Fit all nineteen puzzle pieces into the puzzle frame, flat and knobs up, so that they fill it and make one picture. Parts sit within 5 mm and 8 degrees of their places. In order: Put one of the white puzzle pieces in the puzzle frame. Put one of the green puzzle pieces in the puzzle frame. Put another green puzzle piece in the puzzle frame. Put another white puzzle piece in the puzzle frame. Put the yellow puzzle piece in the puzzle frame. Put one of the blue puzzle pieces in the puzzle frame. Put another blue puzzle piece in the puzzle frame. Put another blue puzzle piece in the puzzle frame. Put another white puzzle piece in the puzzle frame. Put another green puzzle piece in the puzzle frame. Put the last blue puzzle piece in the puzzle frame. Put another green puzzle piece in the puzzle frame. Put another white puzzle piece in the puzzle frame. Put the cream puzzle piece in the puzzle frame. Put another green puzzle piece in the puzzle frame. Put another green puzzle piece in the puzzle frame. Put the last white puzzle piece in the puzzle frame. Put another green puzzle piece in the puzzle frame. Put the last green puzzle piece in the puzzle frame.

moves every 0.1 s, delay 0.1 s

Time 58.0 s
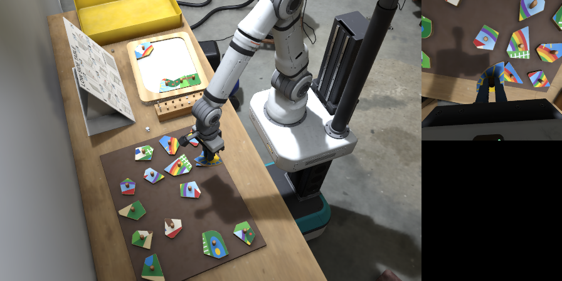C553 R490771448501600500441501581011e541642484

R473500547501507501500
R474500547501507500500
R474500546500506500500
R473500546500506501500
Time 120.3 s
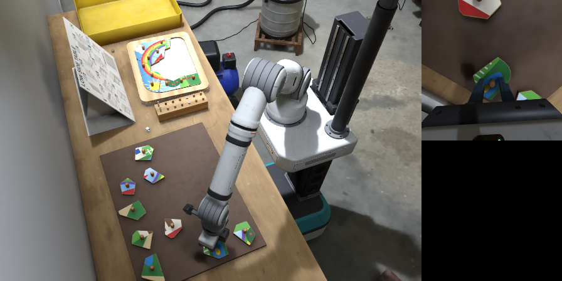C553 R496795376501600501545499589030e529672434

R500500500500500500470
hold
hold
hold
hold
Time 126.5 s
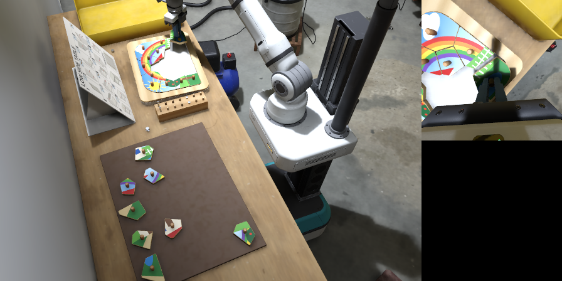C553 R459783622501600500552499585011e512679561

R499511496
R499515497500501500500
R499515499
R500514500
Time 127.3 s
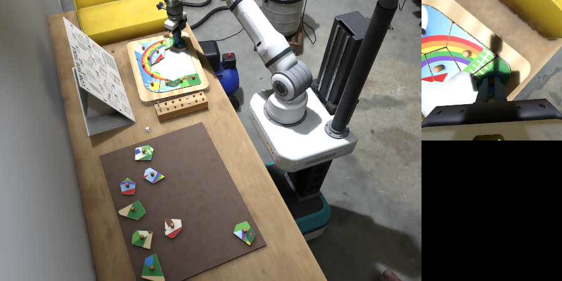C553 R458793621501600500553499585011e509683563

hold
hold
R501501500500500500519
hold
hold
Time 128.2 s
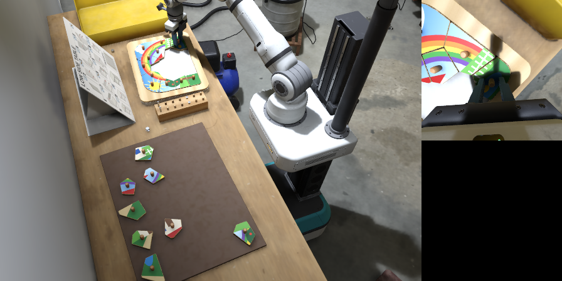C553 R458793622501600500552500585030e509683563

R500488500
R500479498
R499471494
R497467484500501500500
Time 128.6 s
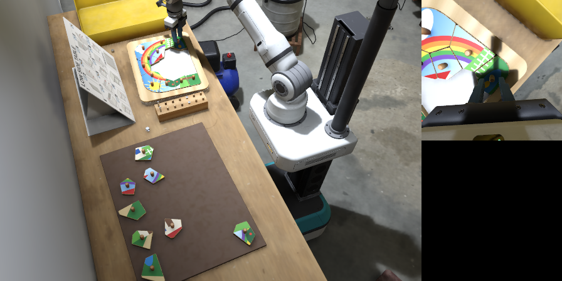C553 R458785621501600500552499585030e511679560

R495469469
R493477457500501500500
R492488450500502500500
R492496448500502500500
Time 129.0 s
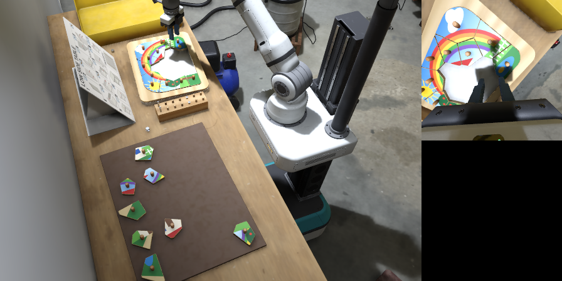C553 R455775604501600500554499584030e513668549

R492499447
R492499446499501500500
R491500446499502500500
R491500446500502500500
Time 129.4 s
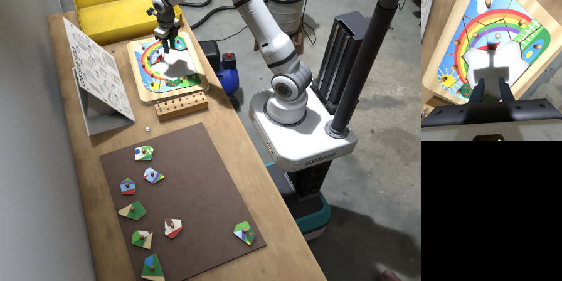C553 R452775583501600500556499583030e513662540

R492500446
R492499446499501500500
R492500447499502500500
R491500447
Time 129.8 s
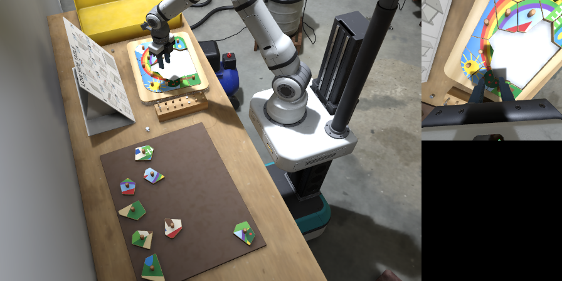C553 R447775556501600501558499581030e512657525

R491500446499501500500
R492499446499502500500
R492500447
R492500446500501500500
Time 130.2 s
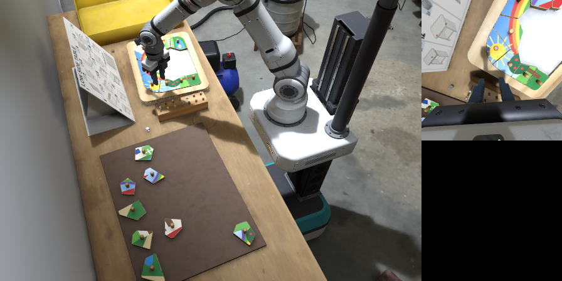C553 R443775533501600501560499580030e511655514

R491500446500502500500
R491499447
R491499447499501500500
R491500446499502501500
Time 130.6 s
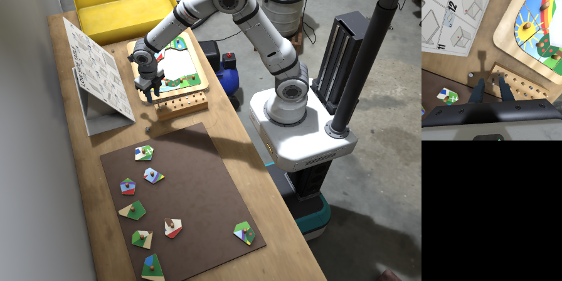C553 R439775509501600501562499579030e509655504

R492500446
R492500446499501500500
R492500447499501500500
R492504448499502500500
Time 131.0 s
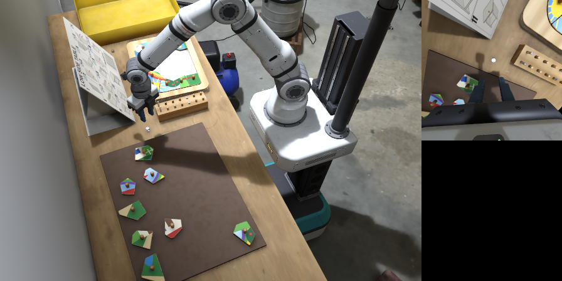C553 R435775486501600501563499577030e507657493

R492510450
R493518459500501500500
R495525473500502500500
R498525485
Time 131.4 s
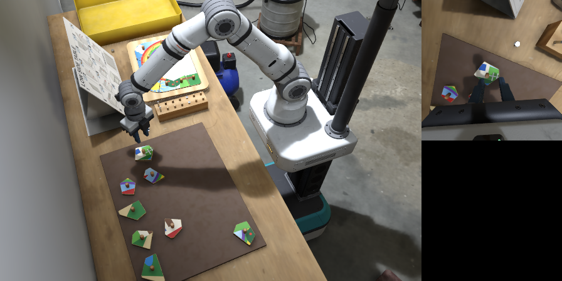C553 R432782468501600501566499575030e501663484

R499521494
R500513498
R500505500
hold
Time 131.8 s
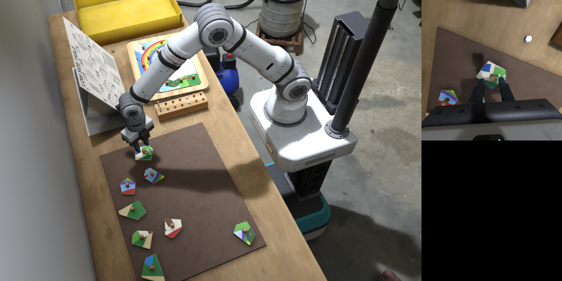C553 R431788466501600501566499575030e498666483

hold
hold
R501508500
R501515500499501500500
R501516500
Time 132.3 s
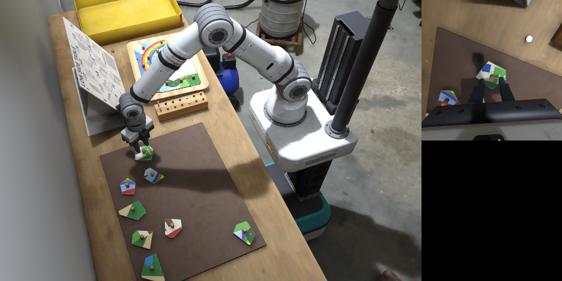C553 R432791466500600500566499575030e497668482

R500513500
R500507500
hold
hold
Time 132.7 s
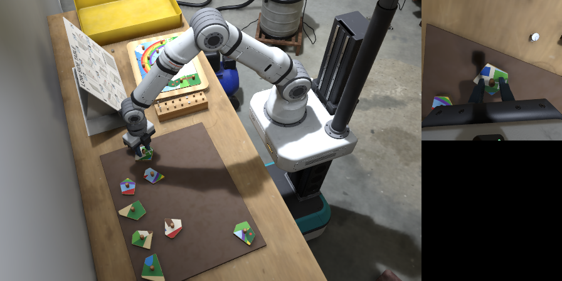C553 R432795466501600500567500575030e495670482

hold
hold
R501500500500500500470
hold
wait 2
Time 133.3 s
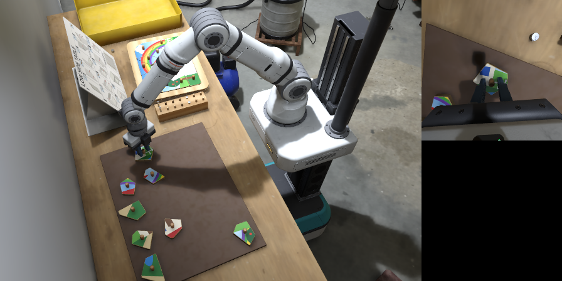C553 R432795466501600500567500575015e495670482

hold
hold
R500495500
R500488500
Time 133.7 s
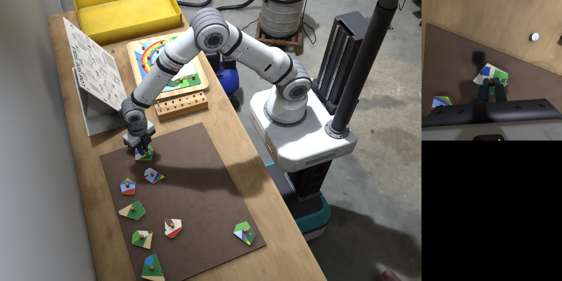C553 R432795466501600500567500575011e495670482

R500479502500498500500
R501470503500496500500
R501464509500493500500
R503460519500490500500
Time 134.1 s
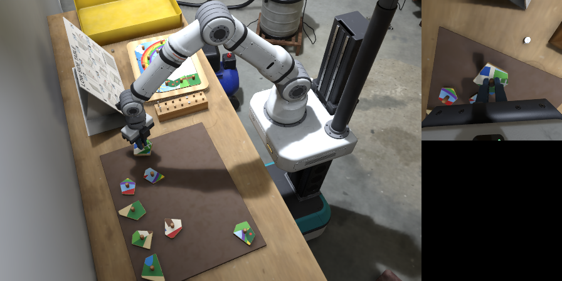C553 R432782468500600500562500579011e501663485

R505464531500489500500
R506474542500488500500
R506486549500488500500
R506495553501488500500
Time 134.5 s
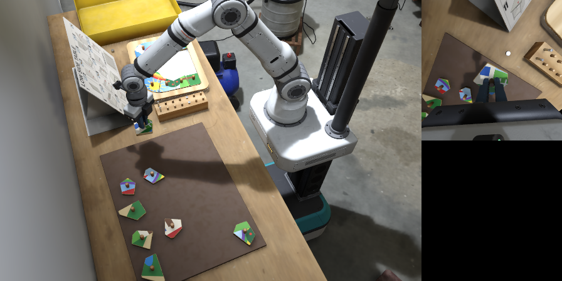C553 R434771485500600499547501588011e509656494

R507499554501488500500
R507500553501488500500
R507500553500488500500
R507500553500488500500
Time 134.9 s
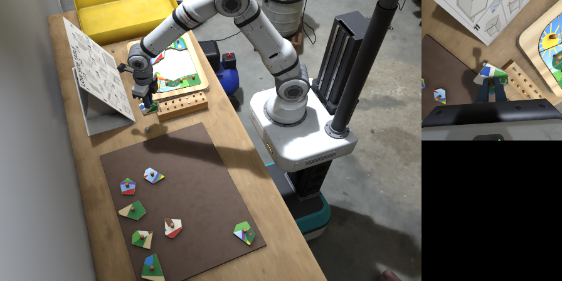C553 R437771506500600499532501595011e511654501

R507500554501488500500
R507500553501488500500
R507500553501488500500
R507500554501488500500
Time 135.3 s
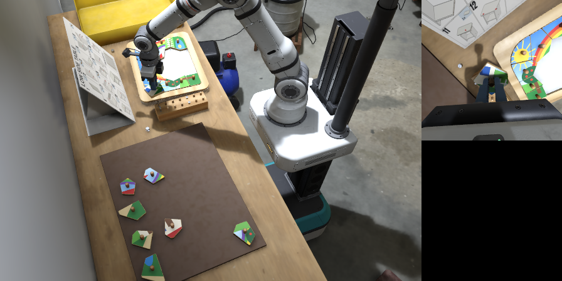C553 R441771532500600499512501599011e512654514

R507500554501488500500
R507500553500488499500
R507500553500488500500
R507500553501488500500
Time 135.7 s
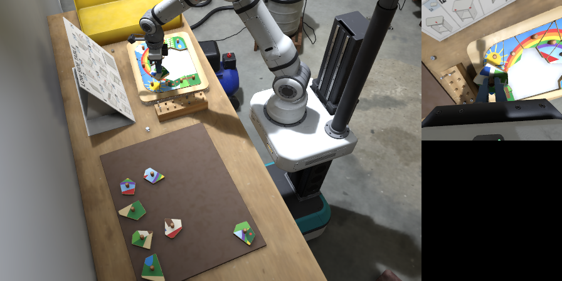C553 R445771555501600499493501600011e512657525

R508500553501488500500
R507500553501488500500
R507500554501488500500
R507500553500488500500
